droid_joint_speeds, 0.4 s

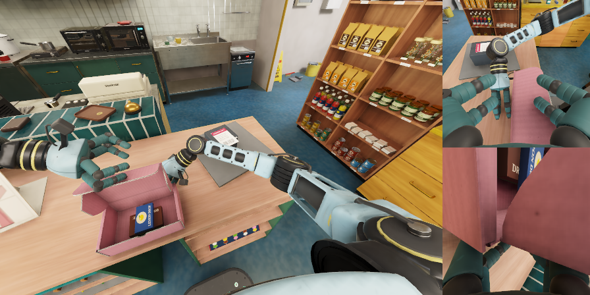R joints 55 19 -66 78 102 -58 -61, 476 106 905, -13 83 -55, -9 54 84, 18, tips 19 -17 131, 19 17 131, -19 16 131, -19 -16 131. L joints 47 60 -32 114 122 -71 44, 433 112 1100, 2 -88 -48, -100 -2 0, 52, tips 19 34 117, 19 -34 117, -19 -34 117, -19 34 117. Torso joints 685. Base. Head -20 45. Camera 130 -26 1387, 66 -24 -71, -34 -94 0

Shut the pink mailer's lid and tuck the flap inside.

[0.00, 0.00, 0.00, 0.00, 0.00, 0.00, 0.00, 0.85, 0.000, 0.000, 0.000, 0.000, -0.002, -0.003, 0.000, 0.000, 0.000, 0.000, 0.000, 0.000, -0.18, 0.18, 0.01, 0.26, -0.06, 0.14, 0.01, 0.53, 0.000, 0.000, 0.000, 0.000, 0.000, 0.000, 0.000, 0.000, 0.000, 0.000, 0.000, 0.000, 0.000, 0.000, 0.000, 0.000, 0.00, 0.00]
